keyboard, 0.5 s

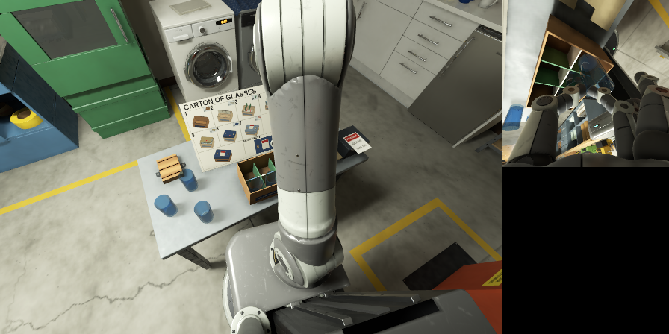R 128 610 428, -5 90 -44, 77 -25 -59, 0, tips 0 -10 175, 30 94 177, 0 10 177, -30 96 176. Base. Camera 773, 0 84 54, 100 0 0

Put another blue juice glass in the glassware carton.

> f49
